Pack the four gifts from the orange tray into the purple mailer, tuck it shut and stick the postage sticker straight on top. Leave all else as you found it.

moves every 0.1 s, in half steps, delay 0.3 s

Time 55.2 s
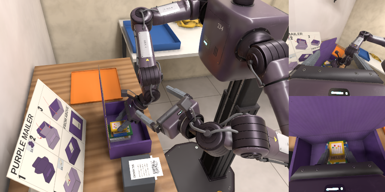C540 R476689417438577486478500598049e500600492 L508612374440517578574473562110e615631342

hold
hold
hold
hold
hold
R503494502
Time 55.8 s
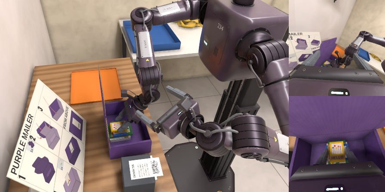C540 R476689417438577486478500598062e500600492 L508612374440517578574473562110e615631342

R503474502
R502450504
R499434514501494498500
R498428526502488497500
R496440539501480496500
R496458546502476494500
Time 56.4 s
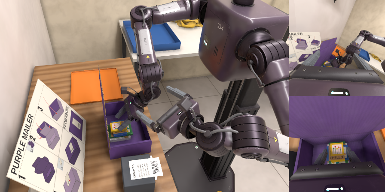C540 R476684417438577486478500598063e500598493 L508612374440517578574473562110e615631342

R498472543502480494500e495470568
R499480532501484496500e498476550
R501488516
hold
hold
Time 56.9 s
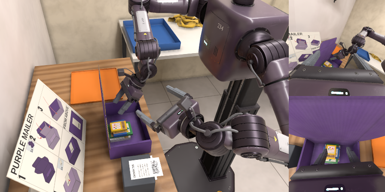C540 R475670427445580477462500592063e497588511 L508612375441517578574473562110e615631342

R500500503
B499500500
B490501499
B477503497
B466505495
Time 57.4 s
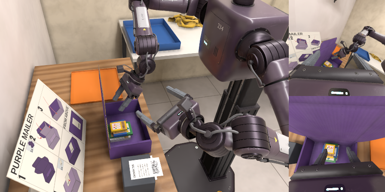C540 R475668428447581475458500591063e497586515 L508612374440517578574473562110e615631342

B466505496
B477504498
hold
hold
hold
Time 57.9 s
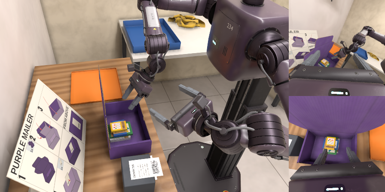C540 R488668431446581476459500591063e510586517 L521612377441517579575473561110e627632344

hold
hold
hold
hold
hold
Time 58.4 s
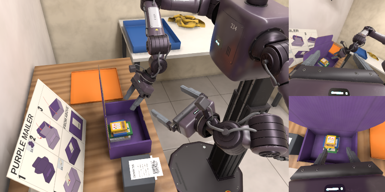C540 R487670431447581476460500591063e512586517 L519613376442518579574473561110e628631343

hold
hold
hold
R506496502 L505498506
L502498511498502499500
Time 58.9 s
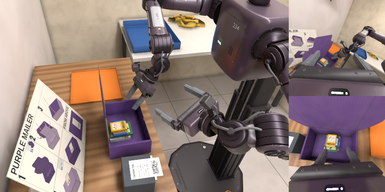C540 R489668431446581476459500591063e512586517 L522612377441517579574473561110e628631343

L493500517496504499500
L488502521496504499500e479490488
L486504527494506498500e475492490
L485504531492508497500e473486486
L484504533492508497500e472482484
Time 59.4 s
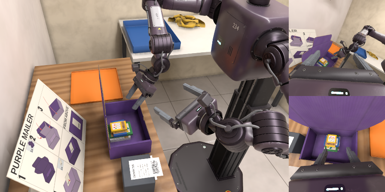C540 R489668431446581476459500591063e512586517 L521612378443519580575474560110e627630342

L484508535490508497500e470478483
L484512535486508495500e470472481
L483516534485506494500
L482518532484504495500
L484522525482504494500
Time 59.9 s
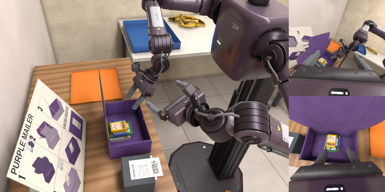C540 R489668431446581476459500591063e512586517 L516614386449526582579476557110e620627339

L486526519480504493500e472454480
L487528511479502492500e478452482
L490532500479498492500e482456484
L491534491479496492500e488456486
L493536483476492492500e491456489
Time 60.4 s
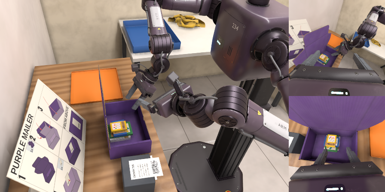C540 R489668431446581476459500591063e512586517 L510620393455542579580480556110e612617334

L496536472476490492500e494458491
L500536463479490492500e499458492
L500534453480488493500e505462494
L501532447480484493500e506466495
L505532445483484493500e512470497
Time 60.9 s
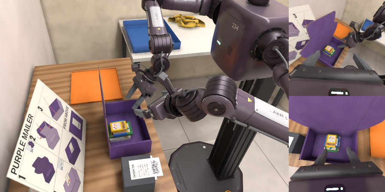C540 R489668431446581476459500591063e512586517 L507630389456561566576487564110e610604330

L509528443485484494500e512476497
L512526442485482494500e518480498
L514526443486482495500e518482498
L514522446489484495500e517486500
L516520450491484496500
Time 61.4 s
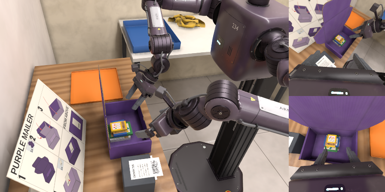C540 R489668431446581476459500591063e512586517 L508639374453574548566493575110e615594329

L516518455492486497500
L515516462495488496500
L513512468495488496500
L513510475497490498500
L511508481498492499500
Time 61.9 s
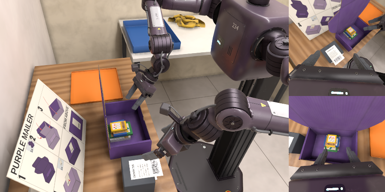C540 R489668431446581476459500591063e512586517 L511646359450580533553498585110e621590329

L508506489498494499500
L506502495
hold
hold
L500498503
